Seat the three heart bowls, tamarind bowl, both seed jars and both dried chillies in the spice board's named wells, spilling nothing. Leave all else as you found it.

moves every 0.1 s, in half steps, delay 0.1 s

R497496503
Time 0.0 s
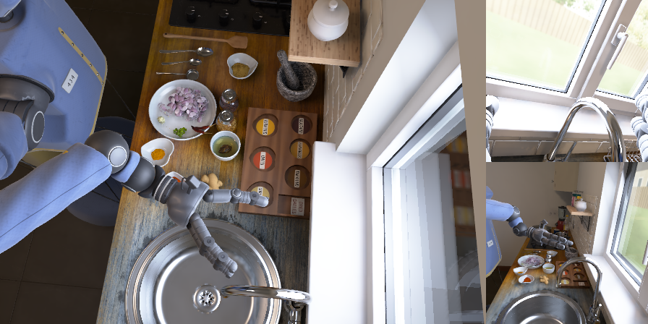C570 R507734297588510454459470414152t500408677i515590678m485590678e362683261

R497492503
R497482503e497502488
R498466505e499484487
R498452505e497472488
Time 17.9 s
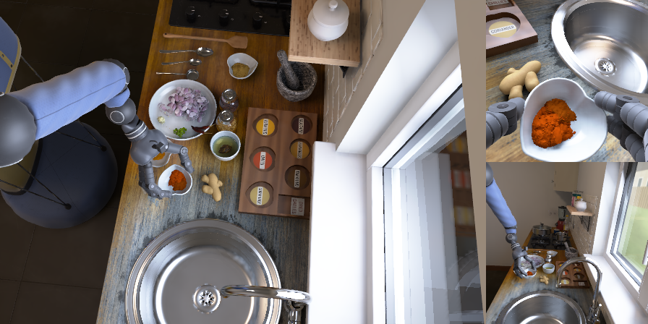C570 R458808348547573450435490425084t500442676i515541677m485556678e404663325

R591478531501450502500
R602484535500446500500
R602486537502444499500e466536406
R603484535502444499500e467540407
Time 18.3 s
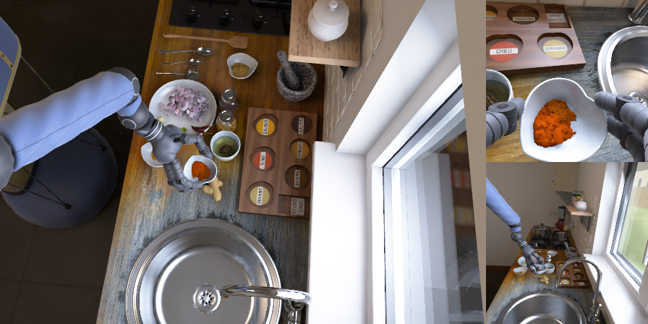C570 R479802356561574471469489406084t500442676i515541677m485556678e397663311

R603484535502444499500e469546413
R604484536502442499500e477570410
R605484538504442498500e483604400
R606486536504444498500e492628405
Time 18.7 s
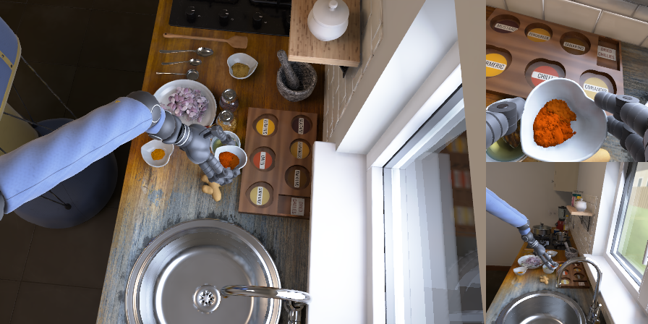C570 R499800362567574493503488401084t500442676i515541677m485556678e392671295

R599492530504446498500e501614434
R584504526504450498500e509582465
R563516522504454498500e514556487
R540536515504460498500e515550493
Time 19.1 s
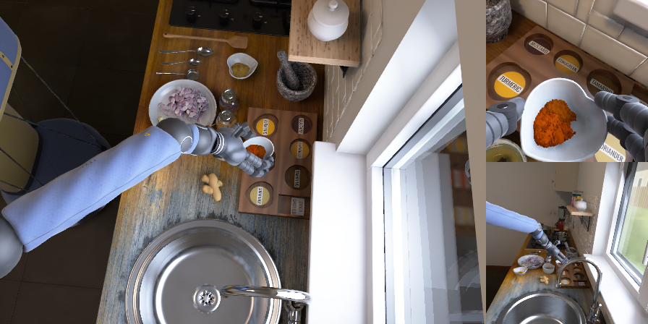C570 R521799369564574521543489410084t500442676i515541677m485556678e392691283

R521546508502466499500e512550492
R508542503502476499500e510544493
R502526504502486499500e506530495
R497512503e503518497
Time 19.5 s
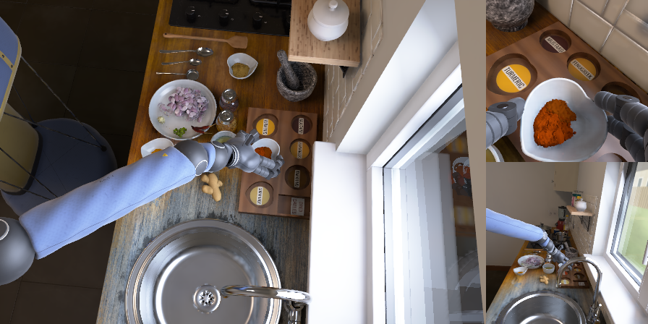C570 R526808370557574535561490421084t500442676i515541677m485556678e395698283

Re505510502
hold
hold
R498498501
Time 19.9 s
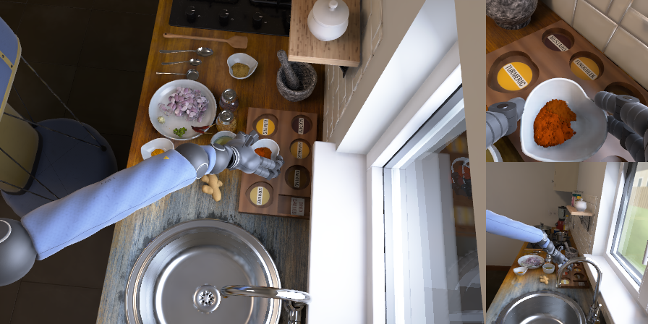C570 R526809371557574536562490422084t500442676i515541677m485556678e395700282

hold
hold
R497500503
R498506505500498500500
